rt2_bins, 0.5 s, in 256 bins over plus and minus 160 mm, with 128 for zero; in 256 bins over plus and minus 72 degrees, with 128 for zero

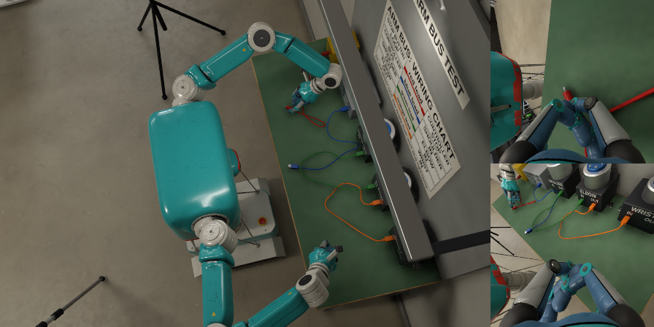R 385 -367 182, 43 61 -67, -2 -74 -68, 19, tips 0 9 110, -18 0 73, 0 41 123, 13 0 96. L 421 224 23, -67 8 -74, 45 84 -32, 19, tips 0 -8 112, -17 0 74, 0 -41 123, 13 0 96. Base. Camera 248 -586 1577, -4 37 -93, 97 -21 -12

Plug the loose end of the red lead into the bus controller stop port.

0 128 128 128 128 128 128 247 128 128 128 128 128 128 128 128 128 128 128 128 126 131 111 129 128 129 247 128 128 127 128 128 128 128 128 128 128 128 128 128 128 128
